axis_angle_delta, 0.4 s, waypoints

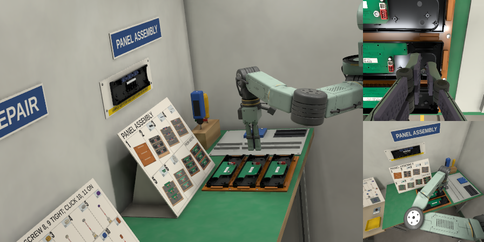R 592 98 64, 1 0 -100, 13 -99 0, 8. Base. Camera -59 1842 694, 45 -85 -27, -89 -44 -13

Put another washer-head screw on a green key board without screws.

position: -1.9 6.4 -1.7; rotation: -0.99 0.13 0.04 0.6; gripper: 0.6
base: -0.1 0.0 0.0
